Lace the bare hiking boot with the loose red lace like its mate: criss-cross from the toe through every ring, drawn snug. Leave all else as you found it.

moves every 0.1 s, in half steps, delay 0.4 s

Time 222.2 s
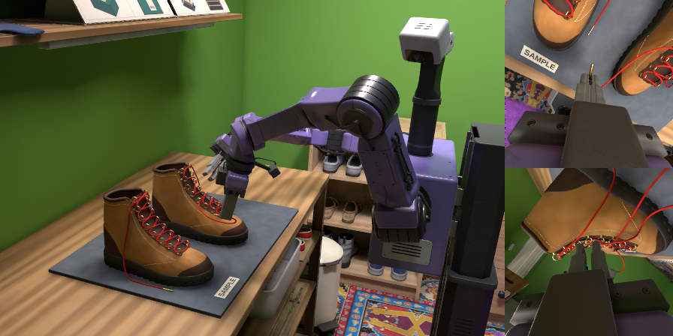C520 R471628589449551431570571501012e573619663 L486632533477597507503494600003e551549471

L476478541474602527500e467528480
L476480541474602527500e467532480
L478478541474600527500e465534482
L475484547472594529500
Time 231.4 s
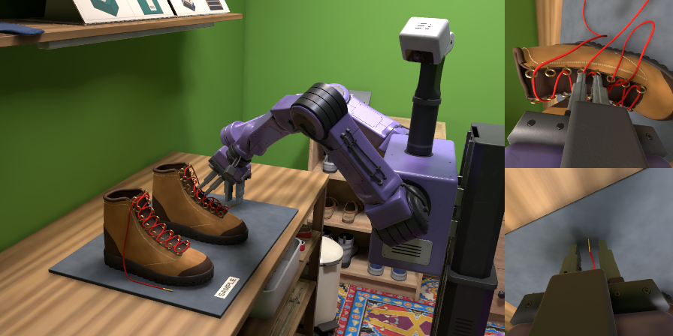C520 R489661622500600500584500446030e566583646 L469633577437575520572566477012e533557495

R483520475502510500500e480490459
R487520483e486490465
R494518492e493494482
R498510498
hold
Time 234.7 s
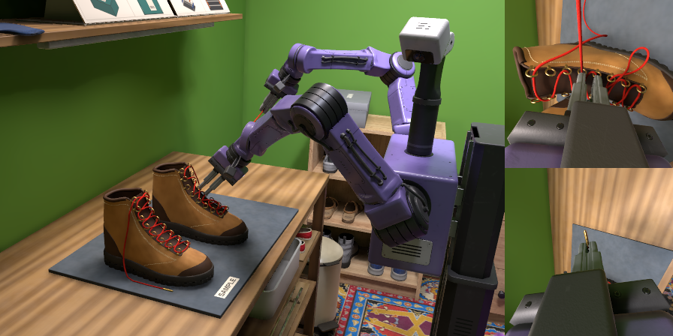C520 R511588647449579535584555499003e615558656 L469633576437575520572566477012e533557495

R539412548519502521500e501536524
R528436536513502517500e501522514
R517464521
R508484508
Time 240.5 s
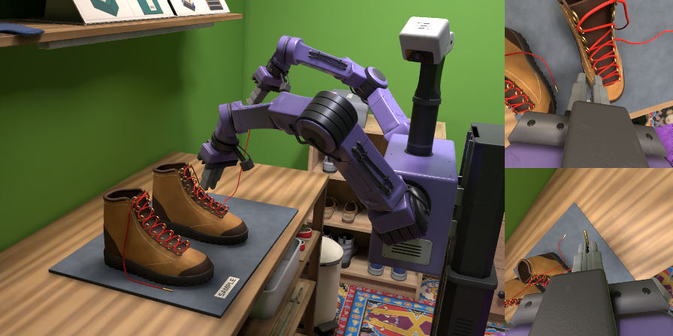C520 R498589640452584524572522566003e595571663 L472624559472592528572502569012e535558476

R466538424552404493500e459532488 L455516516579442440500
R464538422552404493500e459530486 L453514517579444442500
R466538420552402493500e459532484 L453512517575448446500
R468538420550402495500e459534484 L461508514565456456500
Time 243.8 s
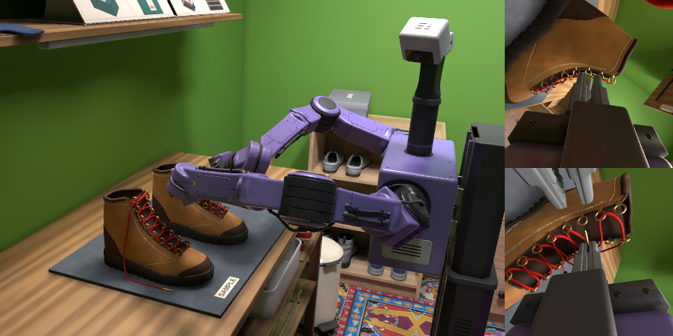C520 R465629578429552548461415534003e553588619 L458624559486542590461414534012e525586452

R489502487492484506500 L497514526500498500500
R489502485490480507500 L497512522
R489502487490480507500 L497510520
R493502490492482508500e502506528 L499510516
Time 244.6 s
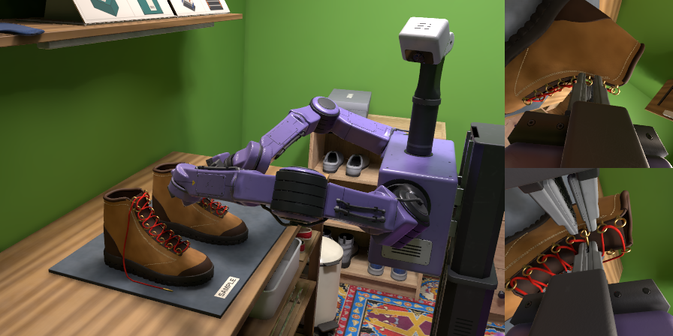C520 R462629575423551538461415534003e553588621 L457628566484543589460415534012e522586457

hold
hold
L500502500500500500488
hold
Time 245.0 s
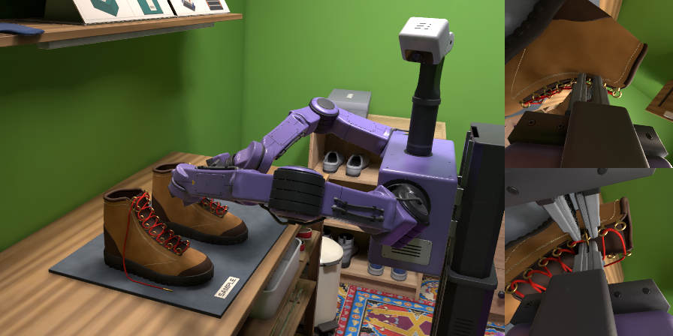C520 R461629574419550533461414534003e553590624 L457628567484543589460415534012e521586458

hold
hold
R502500500
hold
hold
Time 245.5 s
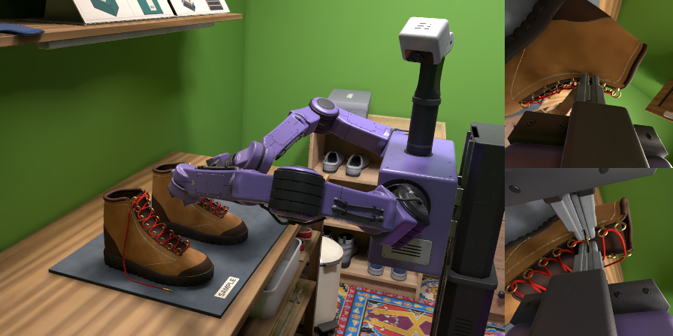C520 R461629574419550532461414534003e553590624 L457628567484543589460415534003e521586459

R502500500500500500510
R502500500500500500509
hold
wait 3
L500502496498498502500
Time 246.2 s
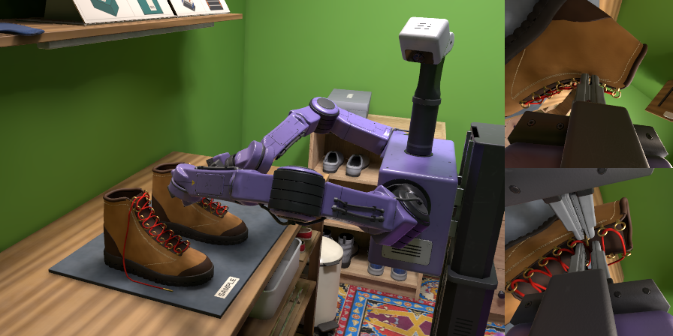C520 R461629574419550532461414534012e553589624 L457628567484543589460415534003e521586459

L498500494496494502500
L497498486494488504500
L493494478492482508500
L494492470489476509500
R504500498 L496492464487474509500
R524490497496502500500 L504496464486476497500
R544478496488506501500 L514504465487480481500
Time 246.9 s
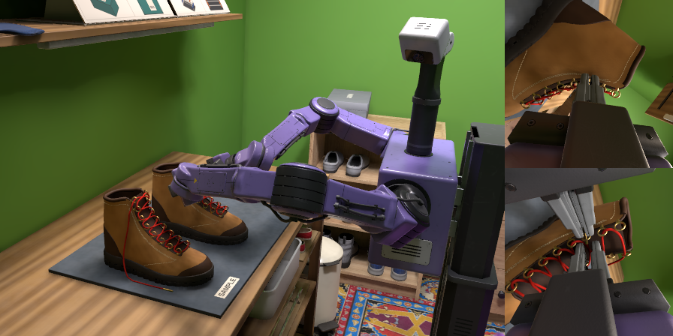C520 R461629574419550532461414534012e553589624 L456628566480545587460415534003e522585458

R554474505462518506500e520478539 L526514469486482461500
R549480515431530510500e523488557 L536522470485482449500
R539488526407540513500e524502571 L540524472483480441500
R532492532397544514500e530508580 L542526472483478437500
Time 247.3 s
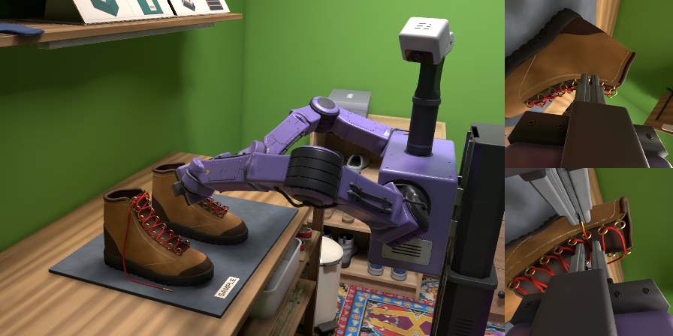C520 R463628573420550532461415535012e553589624 L456627560467550580458416534003e528576457

R530494534393546514500e534512582 L544524472484478435500
R528492532393546514500e537520584 L546524472484478435500
R526490532393546514500e540524582 L546522472483480437500
R526488532393546514500e544530581 L548524473481478437500
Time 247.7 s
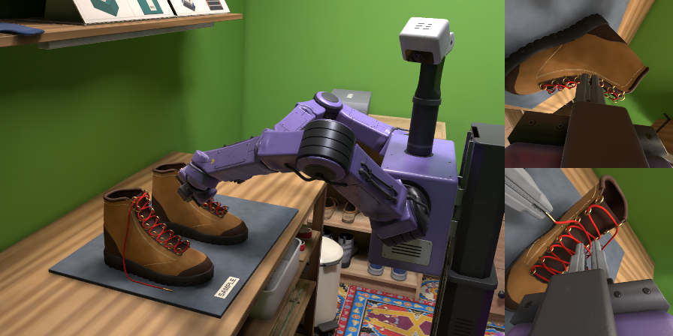C520 R471624576421556525474433570012e557587632 L462630555475564573432435534003e533566462

R526488532393546514500e546536577 L550528471481478439500
R526488532393546512500e550542575 L554536463479474443500
R516490529392540506500e550546569 L561552451476466461500
R503492526390530500500e549556563 L568570436471458478500
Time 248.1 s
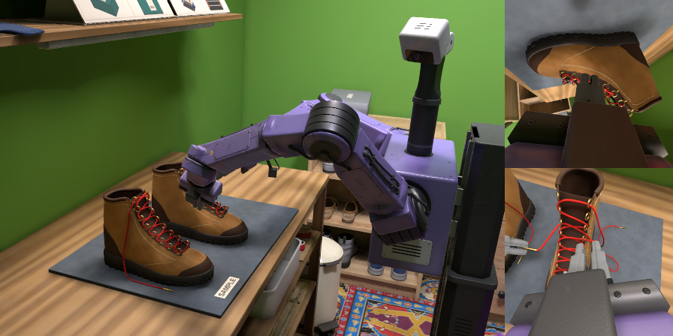C520 R476623581421561509501486599012e562590646 L469633550493576564410467529003e535560469

R479498523391514488500e543562552 L572584426466454494500
R459500518389498480500e534568540 L575588420464454500500
R445500515391486476500e523570525 L565586413464462500500
R441496515397484476500e511572513 L553578411466470498500
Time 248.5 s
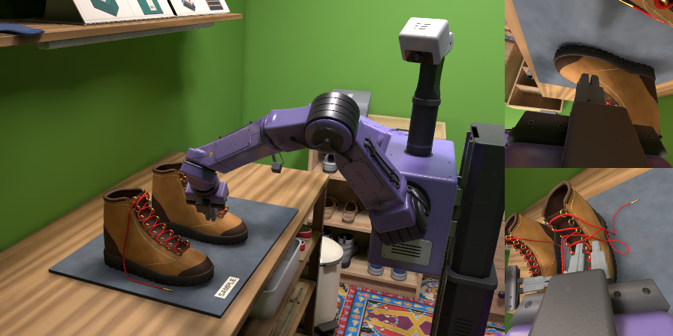C520 R479620586418556492524547585012e570597658 L478640544507583555401499514003e537557474

R449494515413486481500 L537560416472482498500
R459494512433490486500 L524542429478492499500
R478498507458494494500 L513524455486498499500
R490500503 L505512476
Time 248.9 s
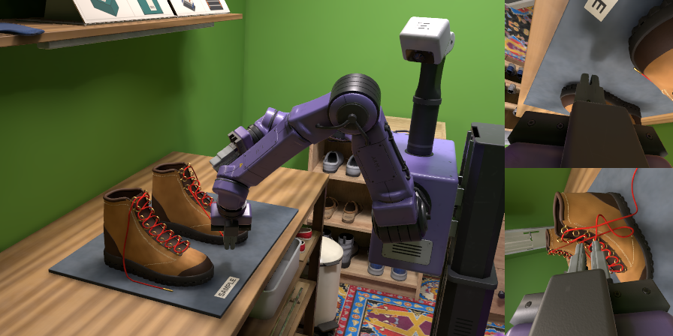C520 R472620589426549453534587536012e577611667 L491655529496593535401500488003e548548481

R498502500494498500500
hold
R500502498
hold
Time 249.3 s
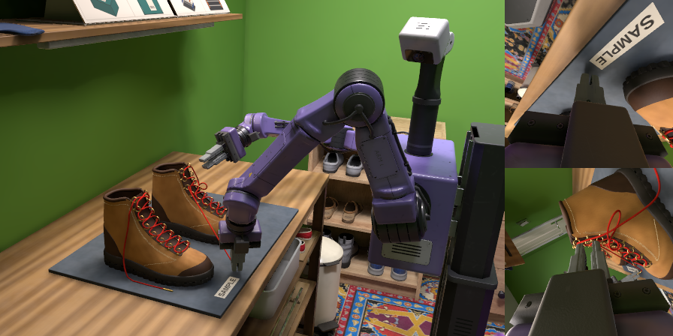C520 R467619591431537437539591510012e576618666 L494660520495596526401499484003e550547484

L500502502500500500527
L494502506494494498500
L487504513486486495500
L477504521476476493500
L470504528468470490500
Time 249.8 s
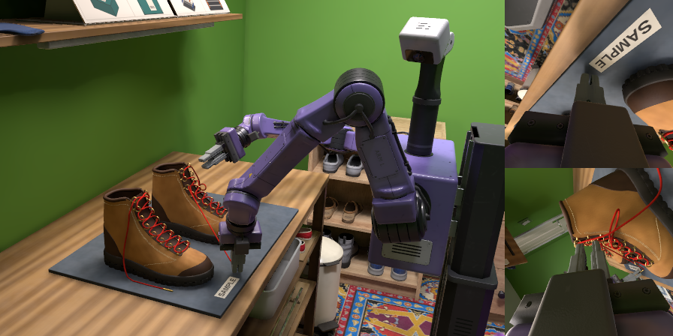C520 R467619591432536437539591510012e576618666 L494661519495597526401499484003e550547484

L472504531466468490500
L476504527470472492500
L485504519480480495500
hold
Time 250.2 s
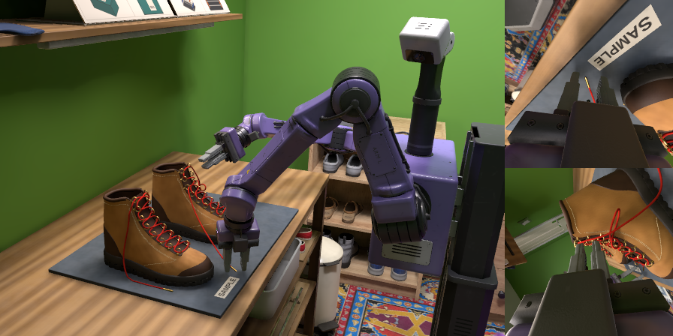C520 R467619591432536437539591510012e576618666 L493661521496598519403500477030e549547492

hold
hold
hold
hold
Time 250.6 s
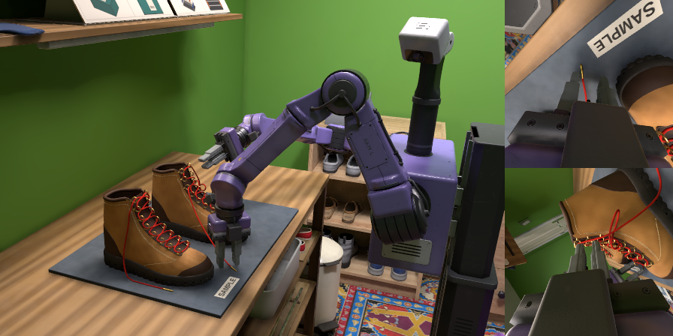C520 R467619591432536437539591510012e576618666 L488661525499600502408500462030e548550511

hold
hold
L498502498
hold
hold
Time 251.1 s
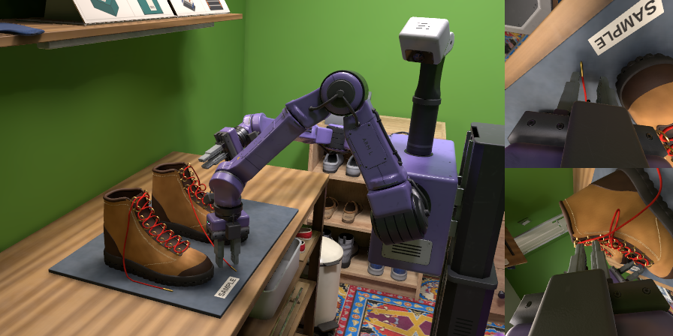C520 R467619591432536437539591510012e576618666 L488661526500600500408500460030e548550512

L500504498
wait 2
L502502502498498500496
L508506508498492500500
L513512517498488500500
L513518517500488500500
L509522513500492500500
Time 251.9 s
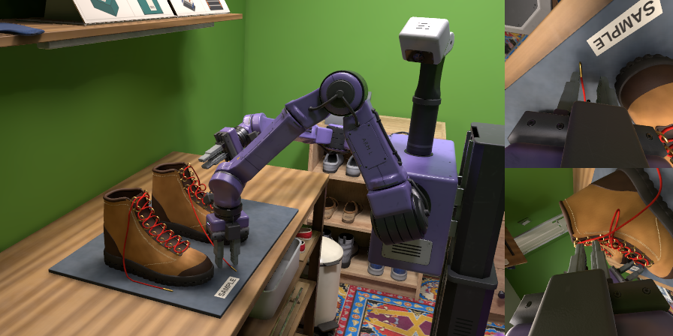C520 R467619591432536437539591510012e576618666 L488661525500600500408500460030e548550512

hold
hold
L500504500
hold
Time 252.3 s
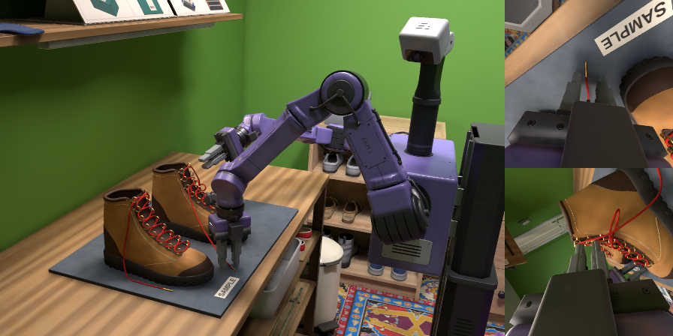C520 R467619591432536437539592510012e576618666 L489662527500600499410500456026e549551515

hold
L500502500500500500474
hold
hold
hold
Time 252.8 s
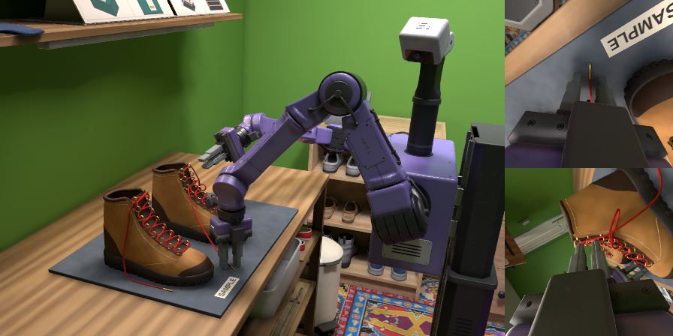C520 R467619591432536437539592510012e576618666 L490664528500600499411500454026e548551515

hold
hold
hold
L500476500e517488485
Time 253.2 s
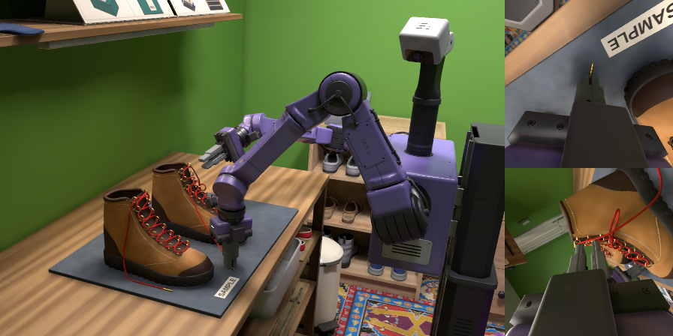C520 R467619591432536437539592510012e576618666 L490664528500600500411500454003e548551515

L500448500500504500500
L498424500498524504500
L498418502496550506500
L494428504491580510500
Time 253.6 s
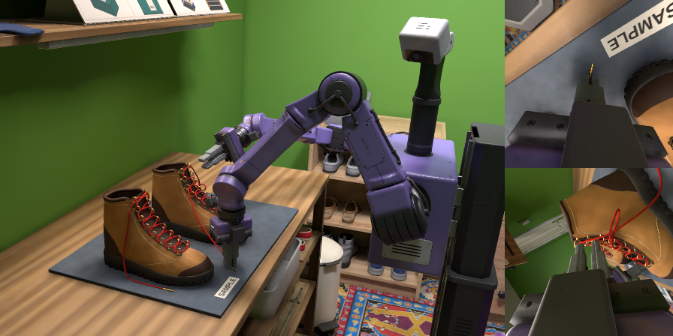C520 R467619591432536437539591510012e576618666 L490664528500600499411500454003e548551515

L492440506491598512500
L490450503489606513500
L492452506489610513500
L494454506489608513500e511484416
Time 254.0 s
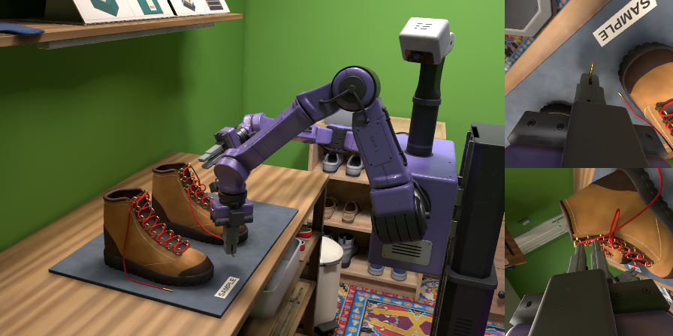C520 R467619591432536437539592510012e576619666 L490652528497600498405497469003e554548512

L494456508489604513500e483496369
L492458508491604514500e463514336
L490456507491606516500e455532333
L488452507491608516500e464542358
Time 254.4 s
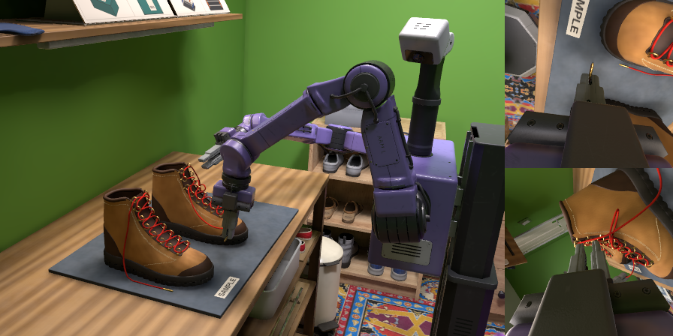C520 R467619591432536437539592510012e576619666 L488643529488599497405489530003e559544504

L491452510489610515500e470544384
L489454515483610517500e461552406
L485460521479608521500e444566419
L474464529473604525500e427576436
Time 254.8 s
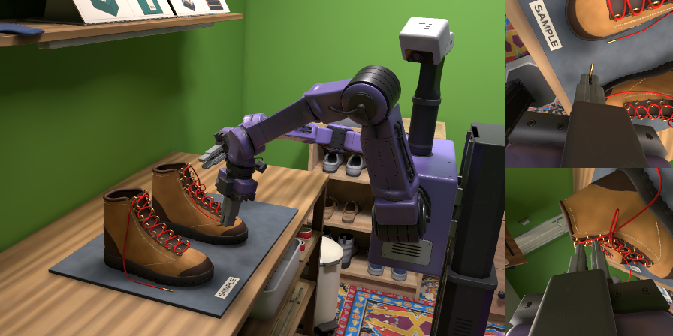C520 R467619591432536437539591510012e576618666 L487635530479598502441486579003e555545481

L468466532468602528500e432568460
L464464538466600532500e449548485
L466464540464600534500e466528500
L468464542466600534500e474520505
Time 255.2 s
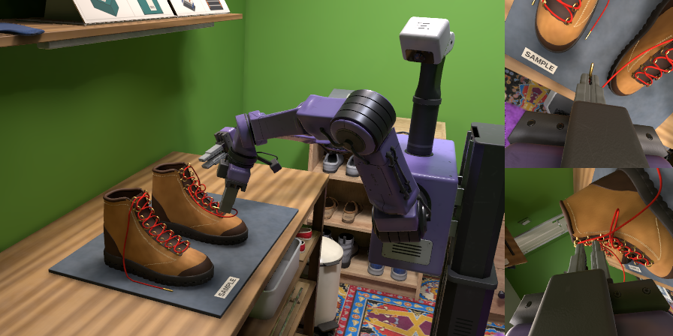C520 R467619591432536437539592510012e576618666 L485627533472596508502493600003e548554464

L468464542464600534500e476518503
L468466542464602532500e476522501
L467468544464600534500e476524501
L469474550464592538500e475518509
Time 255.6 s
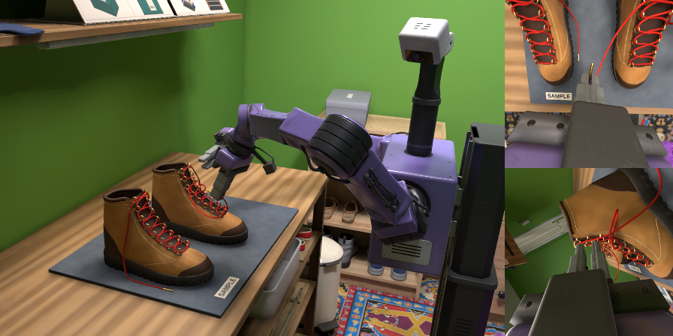C520 R467619591432536437539591510012e576618666 L479621539460591509556517581003e538563459

L469484558463578548500e479510519
L466510572466542564500e481484557
L467536584475502581500e486456613
L467552590487478585500e495440664
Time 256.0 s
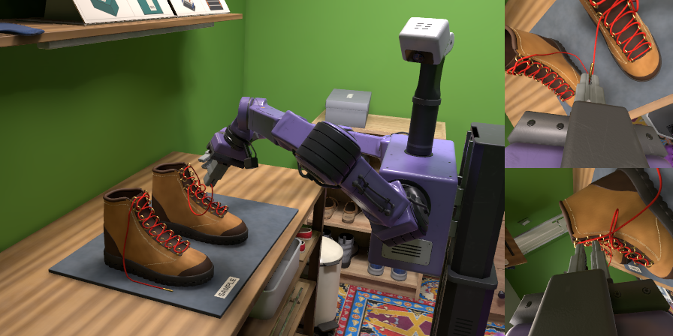C520 R467619591432536437539591510012e576618666 L474615546451585517584542533003e534567460

L469552588496472580500
L466542570499480558500
L465530550500490534500
L472518527501496514500
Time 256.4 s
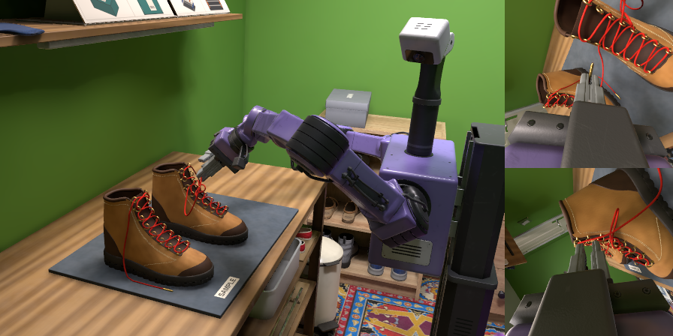C520 R467619590432536437539591510012e576618666 L468617558426566514567574505003e530566468

hold
L496504502
hold
hold
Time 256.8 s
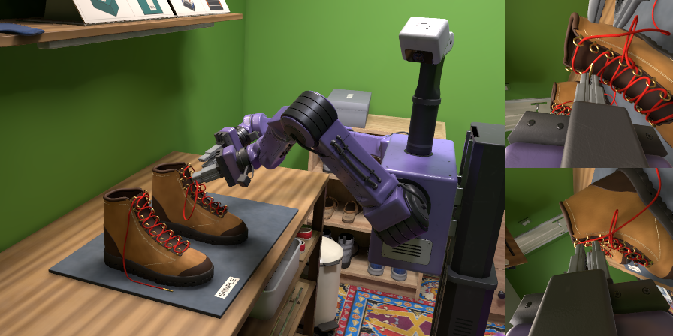C520 R467619591432536437539591510012e576618666 L462623570408540504540591509003e529561494

hold
hold
hold
hold
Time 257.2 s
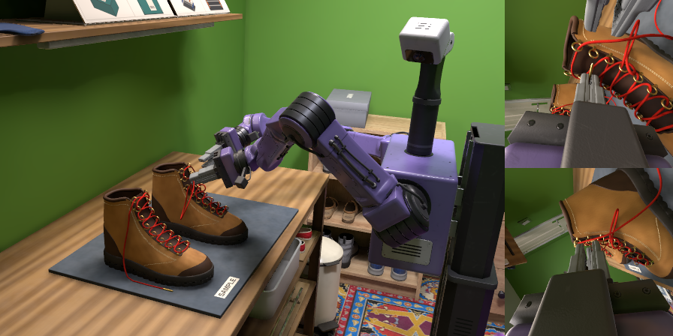C520 R467619591432536437539592510012e576618666 L461623570408539504539592509003e528562497

hold
hold
hold
hold
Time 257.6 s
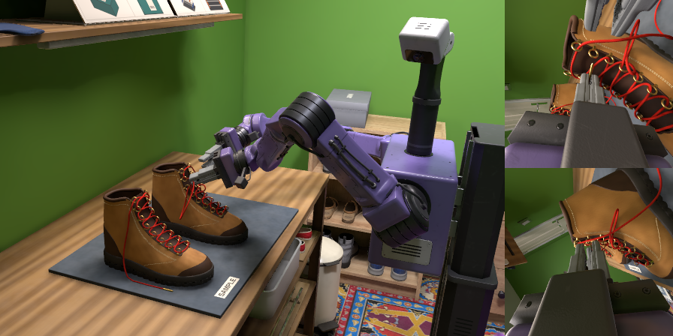C520 R467619591432536437539591510012e576618666 L461624570408539504539592509003e528562497

hold
hold
hold
hold
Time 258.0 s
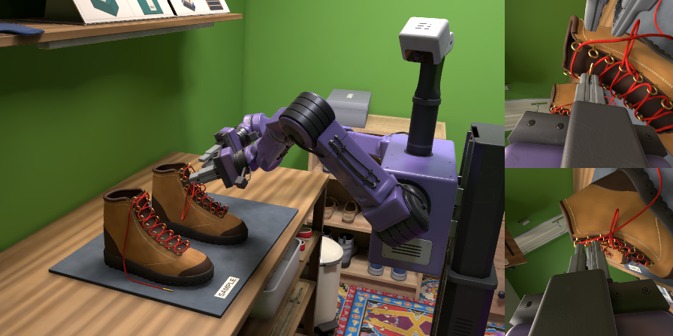C520 R467619591432536437539591510012e576618666 L461624570408539504539591509003e528562497

hold
R498502498 L496502502500496500500
R494504494 L494504506500494500500
R491506489 L492504508
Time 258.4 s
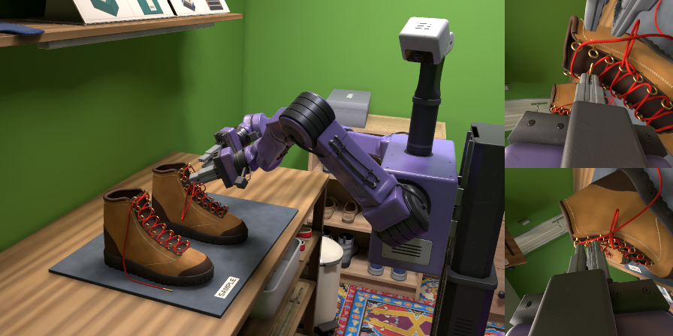C520 R467619591432536437539591510012e576618666 L461624570408539504539591509003e528562497

R487510487 L495504510
R483510485 L497502510500502500500
R481510481 L499500512502506500500
R479510481 L499500514504512502500
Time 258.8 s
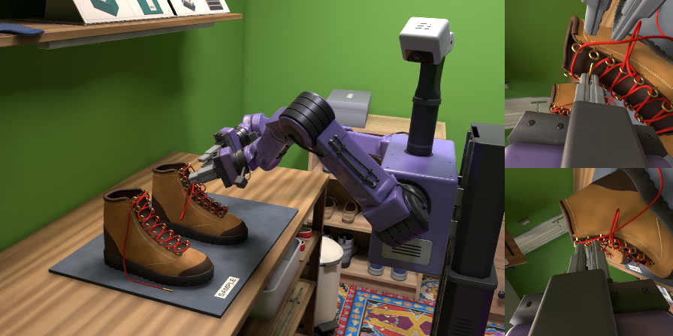C520 R466619590432536437539591510012e576618665 L460624571408539502539591510003e528562498

R479512481 L499500518508516502500
R483512483 L497502518510520503500
R485512485e485504485 L497500518510522503500
R489508487e489508487 L497502512508518502500
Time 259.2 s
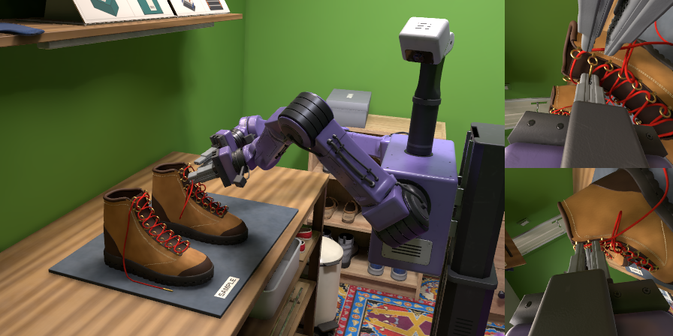C520 R463620588432536437539591510012e573618663 L460624573408539503539591510003e528562500

R490508491e491506489 L499502510506514502500
R494504496
hold
hold
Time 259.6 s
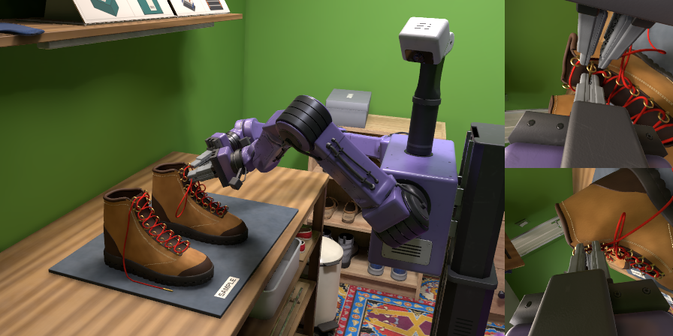C520 R460622585432536437539591510012e570619661 L459623576408537515539592510003e526563496

hold
hold
hold
R498504498500500500494 L500502500
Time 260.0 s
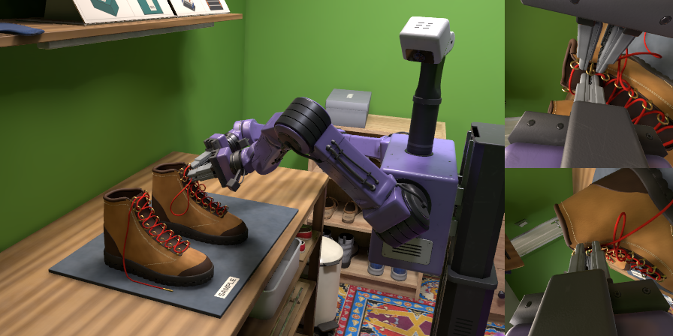C520 R460622584432536437539592510012e569620659 L459623577409536520539592510003e525564494

R498504498500500500494
hold
hold
hold
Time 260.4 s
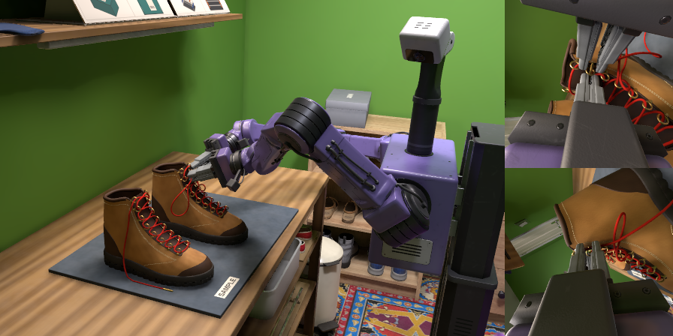C520 R460622584432536437539592510012e569620659 L459623577409536520539592510003e525564494

hold
hold
hold
hold
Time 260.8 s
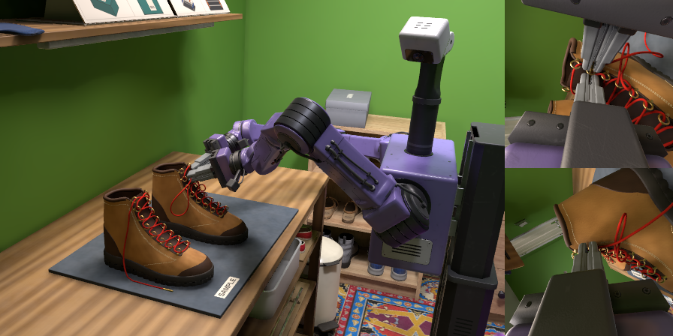C520 R459623584432536437539592510004e569620659 L459624576409536520539592510003e525564494

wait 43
L502502500500500500510
L502502500500500500509
hold
hold
hold
hold
